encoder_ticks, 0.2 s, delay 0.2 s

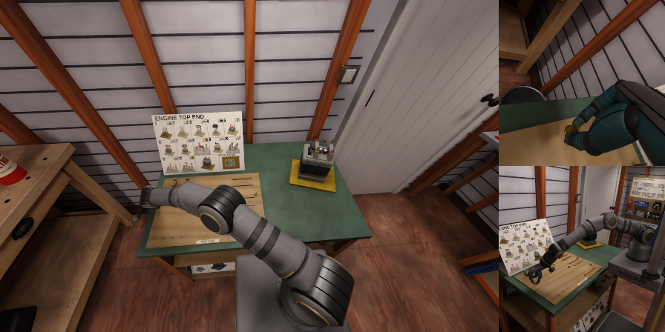R joints -51 66 13 58 -48 28 52, 415 526 48, -1 0 -100, 79 61 -1, 2, tips 13 30 104, 13 51 106, 6 38 53. Torso joints 577. Base. Camera 17 156 746, 65 -4 -76, -6 -100 0
1462,2798,2192,2702,1508,2370,2644,2,13,30,104,13,51,106,6,38,53,577,0,0,2048

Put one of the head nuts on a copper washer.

1464,2792,2190,2712,1506,2365,2647,0,14,40,102,15,40,102,6,38,53,577,1,-47,2048
